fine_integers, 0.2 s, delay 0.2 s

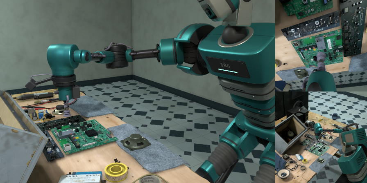R 563 -235 774, 0 0 -100, 0 -100 0, 40. Camera 730 459 1040, -50 -82 -27, -85 52 -1
56345,-23548,77379,31415,-51,38,4000

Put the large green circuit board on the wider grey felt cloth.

56341,-23571,72540,31418,-43,11,0
